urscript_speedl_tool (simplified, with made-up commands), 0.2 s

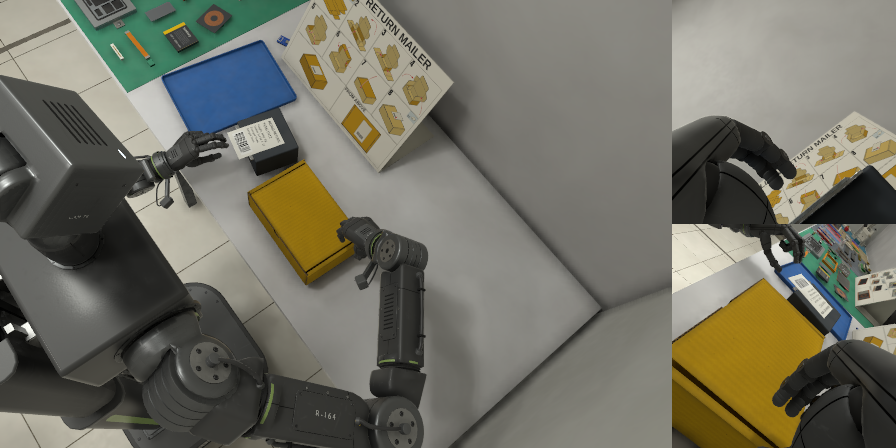R 143 1055 366, -1 100 2, -58 -2 81, 33, tips 13 17 104, 17 62 105, 3 62 105, -11 63 102, -23 64 92. L -152 1102 607, 84 37 40, -34 93 -16, 36, tips 13 -15 104, 20 -63 105, 5 -64 105, -8 -34 56, -18 -33 50. Base. Camera 1934, 10 93 36, 99 -11 0

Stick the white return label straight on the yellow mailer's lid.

right: speedl(in_tool([0.000, 0.000, 0.000, 0.00, 0.00, 0.00]), a=5)
right: rq_move(152)
right: set_thumb([0.000, 0.000, 0.000])
right: set_index([0.000, 0.000, 0.000])
right: set_middle([0.000, 0.000, 0.000])
right: set_ring([0.000, 0.000, 0.000])
right: set_little([0.000, 0.000, 0.000])
left: speedl(in_tool([-0.003, -0.012, 0.077, 0.00, 0.00, 0.00]), a=5)
left: rq_move(165)
left: set_thumb([-0.001, -0.038, 0.001])
left: set_index([0.000, 0.015, 0.000])
left: set_middle([0.000, 0.016, 0.000])
left: set_ring([0.000, 0.000, -0.005])
left: set_little([0.000, 0.000, 0.000])
set_base([0.000, 0.000, 0.00])
